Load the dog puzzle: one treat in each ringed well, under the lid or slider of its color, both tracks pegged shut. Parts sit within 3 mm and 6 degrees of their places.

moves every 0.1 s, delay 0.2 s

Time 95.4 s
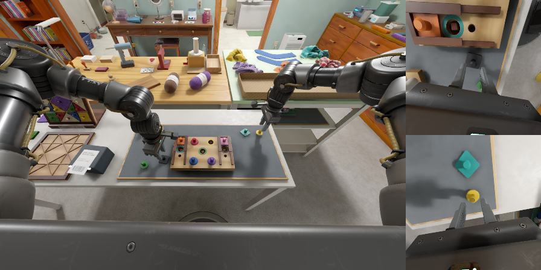C554 R577640364500600500500500600033e605542317 L450641323500600500481500402032e398540321 E501553

L500516500
L500511500
L500506499
hold
L500501500
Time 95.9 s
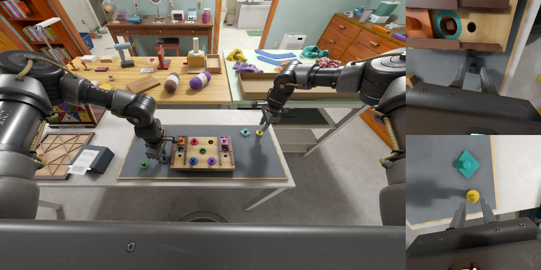C554 R577640364500600500500500600033e605542317 L450648323500600500481500402032e399546322 E501553

hold
L500500500501500500477
hold
hold
hold
hold
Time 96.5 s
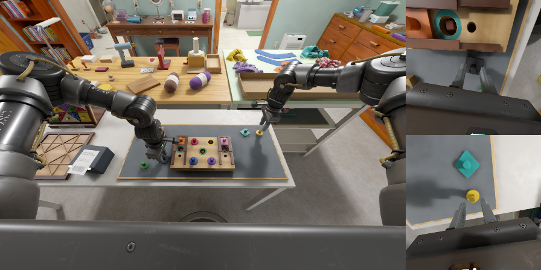C554 R577640364500600500500500600033e605542317 L450649323500600501481501402024e399547322 E501553

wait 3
L500494500e501492500
L501486500
L505474499500499500500
R500500499 L512465497500498500500
L525462493499497500500
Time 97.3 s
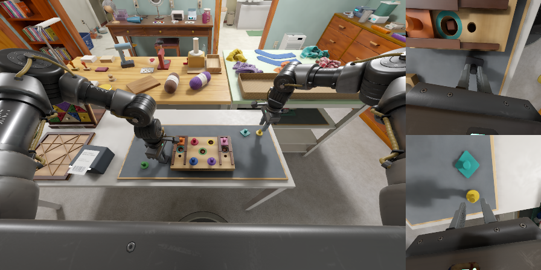C554 R577641364500600500500500600033e605542317 L450647323500600500481500402016e399545322 E501553

L537466491499497500500
L547477488499497500500e547480509
L552487488500496501500
L554495487500496500500
L554498487500497500500
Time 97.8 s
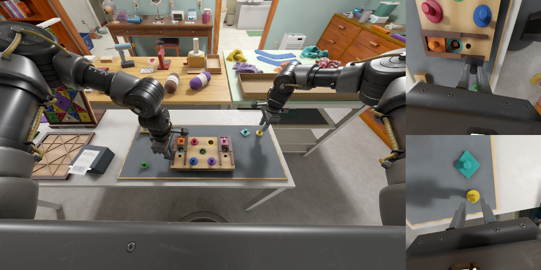C554 R577641364500600500500500600033e605542317 L463631320500600500485500401016e410533324 E501553

L554500486500497499500
L555500486500497500500
L555501486500496500500
L555501486500497500500e555502494
L553503486500497499500e552503491
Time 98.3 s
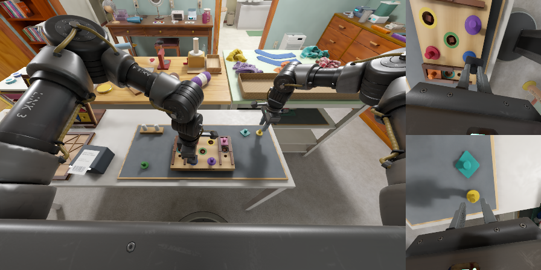C554 R577640364500600500500500600033e605542317 L489630313500600500491500400016e437533327 E501553

L553504487500497499500
L549508488500496499500
L544510489500496500500
L532512492501497500500
L521512495501498500500
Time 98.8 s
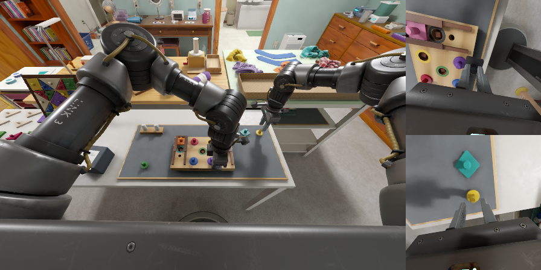C554 R577640364500600500500500600033e605542317 L515632307500600499497499400016e463536323 E501553

L510509498
L503506498500499499500
hold
hold
hold
